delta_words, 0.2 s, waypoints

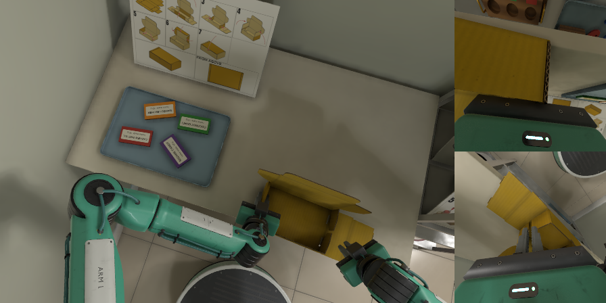R 320 878 -66, -7 96 28, -84 10 -54, 8. L 113 952 72, 24 73 64, -94 1 34, 10. Base. Camera 1798, 1 98 22, 100 -1 0

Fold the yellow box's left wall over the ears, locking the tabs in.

R right 22 down 12 near 33 tipaway 9 cw 18 tipleft 6 close 1 L down 5 away 5 tipaway 2 ccw 1 tipright 1 close 8
